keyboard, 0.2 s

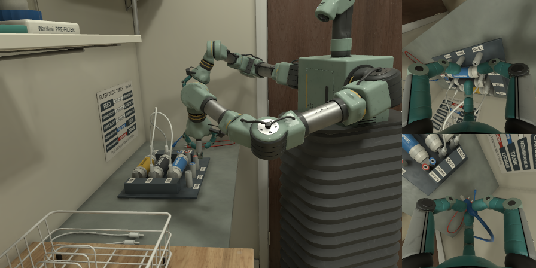R -65 247 1551, -50 85 16, -19 -29 94, 12, tips 0 -13 130, 13 7 130, -13 7 130. L -23 378 1141, 2 90 43, -5 43 -90, 32, tips 0 24 133, 21 -13 132, -21 -13 133. Base. Camera 552, -2 27 96, 100 6 0

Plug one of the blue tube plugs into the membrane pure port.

R> d9 f2 s11 i6 q4 l1 x12
